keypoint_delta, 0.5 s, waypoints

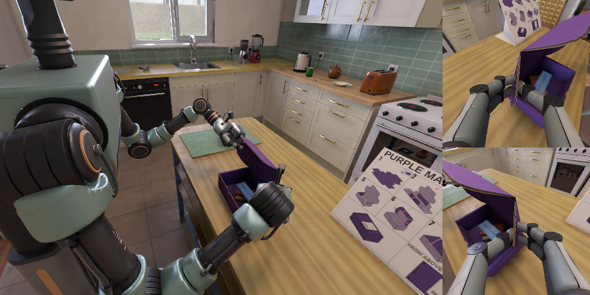R 179 451 498, 29 54 79, 93 2 -36, 0, tips 0 -8 144, 12 8 147, -12 8 146. L 94 450 751, 71 54 -45, -53 -3 -85, 0, tips 0 6 145, 12 -7 146, -12 -10 147. Base. Camera 1473, 1 52 85, 100 -3 0

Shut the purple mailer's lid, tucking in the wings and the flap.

R456524521546460503539471494t500512494i500489495m500489495 L476525454541460528530470532t500487494i500511495m500514494 B500500500
